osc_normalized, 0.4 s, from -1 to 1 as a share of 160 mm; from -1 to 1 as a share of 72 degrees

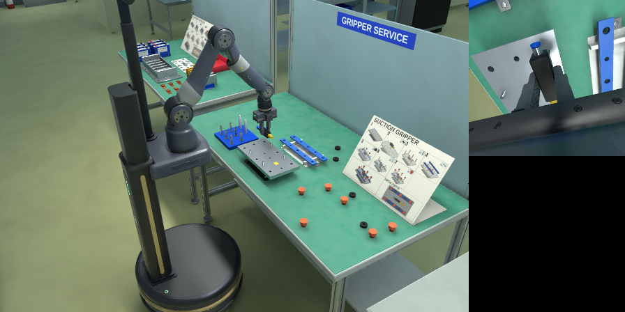R 474 -48 130, 0 1 -100, 100 1 0, 23. Base. Camera -440 -1590 1140, 36 76 -54, 89 -46 -5

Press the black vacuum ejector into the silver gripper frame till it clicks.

[-0.273, -0.514, 0.020, 0.000, 0.000, 0.000, 1.00, 0.000, 0.000, 0.000]
